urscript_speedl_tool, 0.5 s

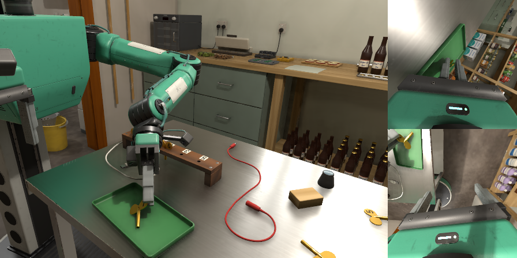R -292 199 366, 0 100 0, -39 0 -92, 110. L -82 345 454, 11 58 -81, 8 -82 -57, 14. Camera 382, 1 39 92, 100 -3 0

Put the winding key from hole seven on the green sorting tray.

speedl(in_tool([0.000, 0.000, 0.000, 0.00, 0.00, 0.00]), a=5) # right
rq_move(0) # right
speedl(in_tool([0.001, -0.005, -0.008, -0.01, 0.00, -0.01]), a=5) # left
rq_move(185) # left
